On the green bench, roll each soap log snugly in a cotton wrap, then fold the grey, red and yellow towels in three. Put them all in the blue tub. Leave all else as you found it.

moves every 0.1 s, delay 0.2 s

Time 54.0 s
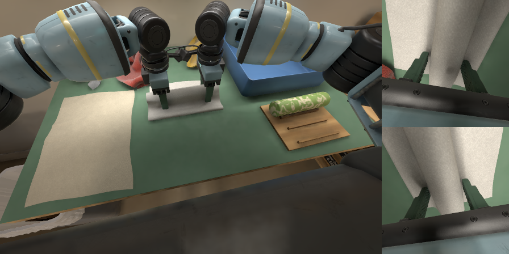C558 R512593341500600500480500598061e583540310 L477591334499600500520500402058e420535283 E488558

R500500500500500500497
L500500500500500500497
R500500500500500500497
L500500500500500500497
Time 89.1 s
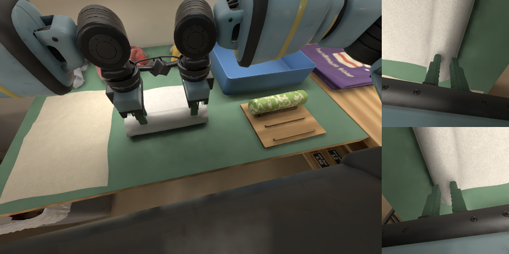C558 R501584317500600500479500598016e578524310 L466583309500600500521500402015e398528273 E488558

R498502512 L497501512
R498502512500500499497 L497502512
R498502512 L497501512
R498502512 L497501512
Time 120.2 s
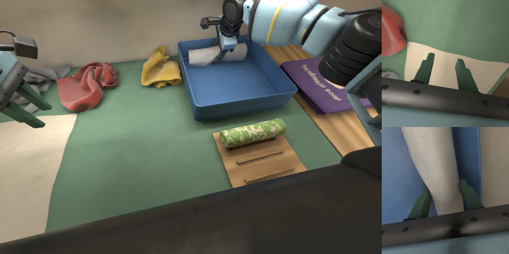C558 R528588399490589545482454587051e578536311 L415566297499600501520501402040e368529239 E488558

hold
R500499500
R500500500
R500501499
R500501499
R501501498
R501502498500500499500
hold
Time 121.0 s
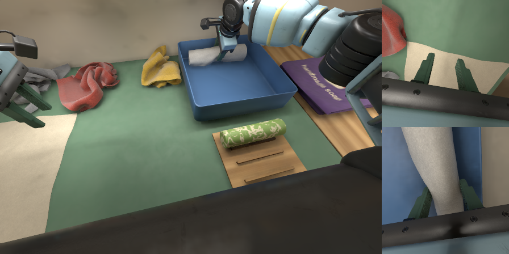C558 R528589399490589545482454587051e579536311 L415566297499600501520501402040e368529239 E488558

R500502499
R500499500
hold
hold
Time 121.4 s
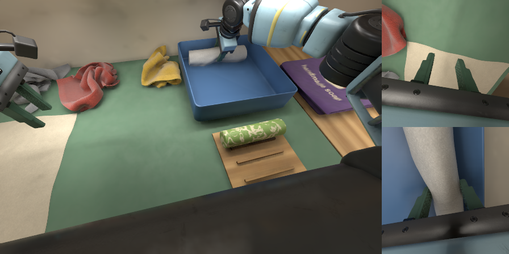C558 R528590398491589545482454587051e579536311 L415566297499600501520501402040e368529239 E488558

hold
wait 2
R500500500500500500510
hold
R500500500
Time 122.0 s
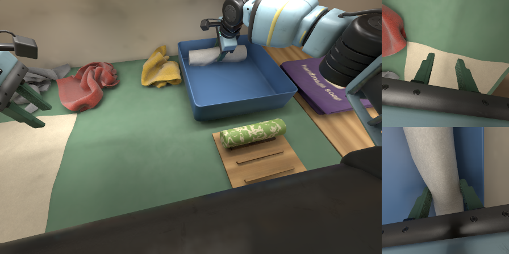C558 R528589399491589544482455587053e579536311 L415566297499600501520501402040e368529239 E488558

hold
hold
hold
hold
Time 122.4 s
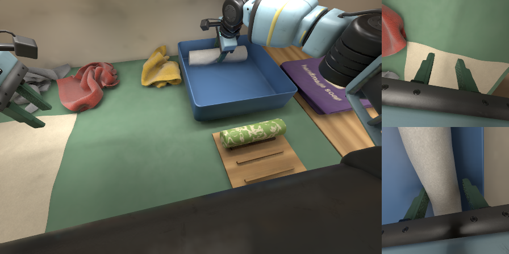C558 R528589399491589544482455587061e579536311 L415566297499600501520501402040e368529239 E488558

R500499500
R500499500500500500509
R500497499
R501495498
R501491497
R501487496
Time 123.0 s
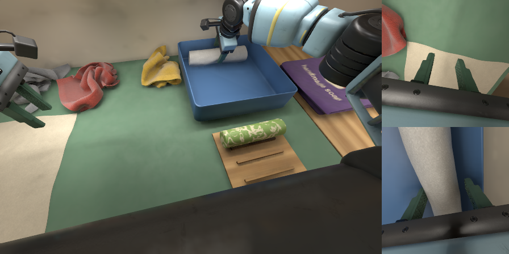C558 R528589398491589544482455587070e579536311 L415566297499600501520501402040e368529239 E488558

R500484494
R501484492
R503483489
R503481486498499500500
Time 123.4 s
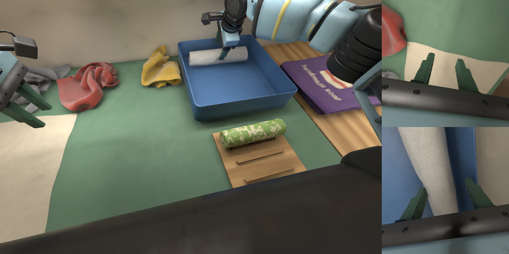C558 R529583396491589545482455587070e582533311 L415566297499600501520501402040e368529239 E488558

R504481482496499499500
R503481478495499499500
R504482474495500499500e514486495
R505482471494499499500
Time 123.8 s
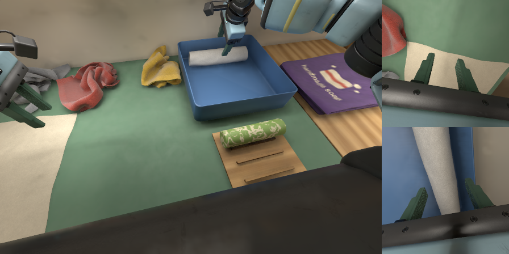C558 R530575389491591541481458588070e588528309 L415566297499600501520501402040e368529239 E488558

R506485468494499499500
R505489467494499499500
R505494465494499498500
R505498465493500498500e514494493
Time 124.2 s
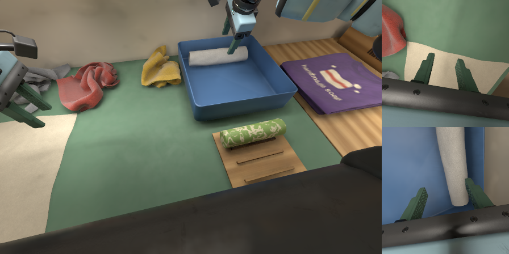C558 R533567376492594534479465591070e595524306 L415566297499600501520501402040e368529239 E488558

R505500464493500499500
R505500464494499499500
R505501464495499499500
R504500465495500499500
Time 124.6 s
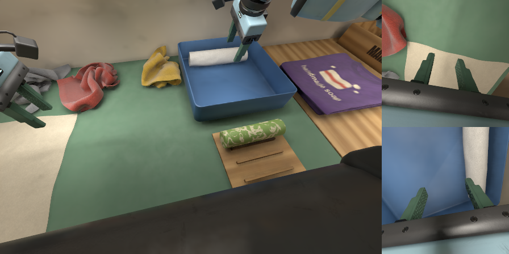C558 R535567361494596526478474594070e602523302 L415566297499600501520501402040e368529239 E488558

R504500465494500499500e511497493
R503500464494500499500e512496492
R504501464495500499500
R505500464495499499500
